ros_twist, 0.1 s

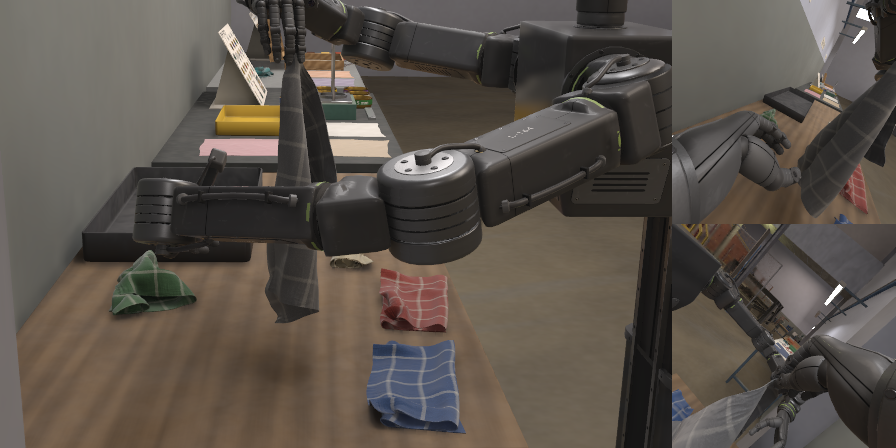R 458 -26 440, -13 49 -86, -23 83 51, 0, tips 12 38 105, 20 42 106, 4 41 106, -11 38 102, -23 40 92. L 539 90 231, -65 -60 -46, -68 73 0, 27, tips 12 -20 104, 18 -59 105, 3 -59 105, -10 -60 102, -23 -61 92. Base. Camera 445 1259 570, -4 -96 -27, -100 3 1

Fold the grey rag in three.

right_twist: {linear: {x: 0.000, y: 0.000, z: 0.000}, angular: {x: 0.00, y: 0.00, z: 0.00}}
right_gripper: {position: 0.000}
right_thumb: {thumb_x: 0.000, thumb_y: 0.000, thumb_z: 0.000}
right_index: {index_x: 0.000, index_y: 0.000, index_z: 0.000}
right_middle: {middle_x: 0.000, middle_y: 0.000, middle_z: 0.000}
right_ring: {ring_x: 0.000, ring_y: 0.000, ring_z: 0.000}
right_little: {little_x: 0.000, little_y: 0.000, little_z: 0.000}
left_twist: {linear: {x: 0.000, y: 0.000, z: 0.000}, angular: {x: 0.00, y: 0.00, z: 0.00}}
left_gripper: {position: 0.027}
left_thumb: {thumb_x: 0.000, thumb_y: 0.000, thumb_z: 0.000}
left_index: {index_x: 0.000, index_y: 0.000, index_z: 0.000}
left_middle: {middle_x: 0.000, middle_y: 0.000, middle_z: 0.000}
left_ring: {ring_x: 0.000, ring_y: 0.000, ring_z: 0.000}
left_little: {little_x: 0.000, little_y: 0.000, little_z: 0.000}
cmd_vel: {linear: {x: 0.000, y: 0.000}, angular: {z: 0.00}}
